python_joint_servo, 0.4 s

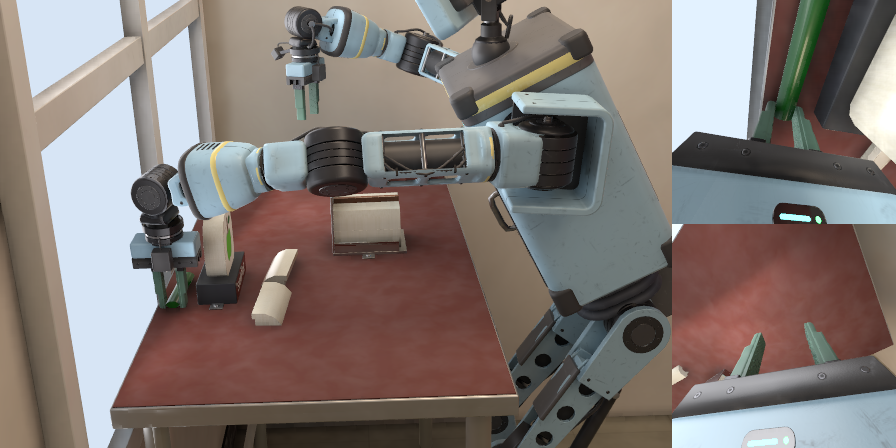R joints 125 69 -78 95 -85 109 -128, 478 -444 1065, 1 1 -100, -41 -91 -1, 56. L joints 121 11 -124 32 -55 77 104, 693 222 895, 0 -7 -100, -100 2 0, 25. Torso joints 410. Base. Camera 349 1672 1556, 3 -94 -34, -100 -2 -5
right.servo_j([2.177, 1.206, -1.362, 1.663, -1.476, 1.898, -2.242])
right.gripper.move(0.056)
left.servo_j([2.118, 0.197, -2.170, 0.559, -0.952, 1.335, 1.809])
left.gripper.move(0.025)
torso.move(0.410)
base.move(0.000, 0.000, 0.000)

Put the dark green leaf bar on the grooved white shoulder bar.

left.servo_j([2.252, 0.264, -2.155, 0.672, -0.955, 1.410, 1.847])
left.gripper.move(0.000)
